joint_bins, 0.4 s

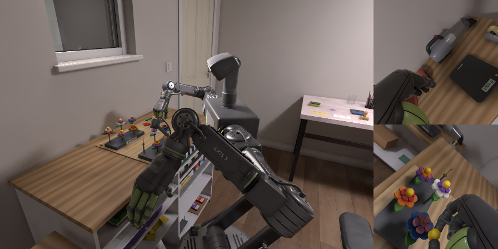R joints 116 101 -99 124 117 -75 -35, 309 -342 129, 0 1 -100, 51 86 1, 4, tips 18 33 106, 18 59 108, 6 45 63, -10 43 56, -22 42 51. L joints 83 93 -45 124 76 -107 62, 335 455 236, 0 0 -100, -77 -64 0, 96, tips 15 12 123, 21 -106 124, 4 -106 125, -13 -107 122, -28 -104 102. Torso joints 363. Base. Camera 297 882 637, -10 -91 -40, -99 10 1

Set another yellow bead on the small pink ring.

123 123 126 138 127 137 130 0 129 126 128 128 130 128 128 127 130 128 127 130 129 127 130 128 128 128 128 128 128 128 255 128 128 128 128 128 128 128 128 128 128 128 128 128 128 128 128 128 128 128
